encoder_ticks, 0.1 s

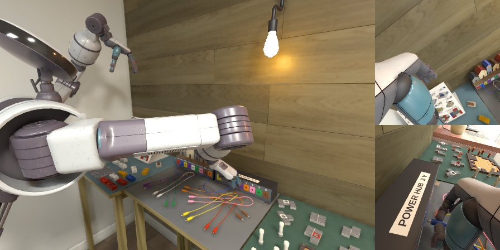R joints 120 40 -121 96 -120 90 -14, 789 -318 30, 33 -4 -94, -11 -99 0, 0, tips 23 44 133, 28 69 136, 9 56 78. L joints 139 54 -56 111 92 -115 55, 544 251 647, 0 0 -100, -100 0 0, 119, tips 21 14 152, 30 -130 154, 6 -130 154. Torso joints 463. Base. Camera -18 -770 570, 71 67 -22, 69 -73 -2
3419,2498,673,3141,687,3077,1885,0,23,44,133,28,69,136,9,56,78,3634,2659,1416,3309,3090,737,2676,119,21,14,152,30,-130,154,6,-130,154,463,0,0,2048

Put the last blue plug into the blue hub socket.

3419,2493,675,3129,695,3078,1872,0,24,51,130,29,62,132,9,56,78,3634,2659,1416,3309,3090,737,2677,119,21,14,152,30,-130,154,6,-130,154,463,0,0,2048
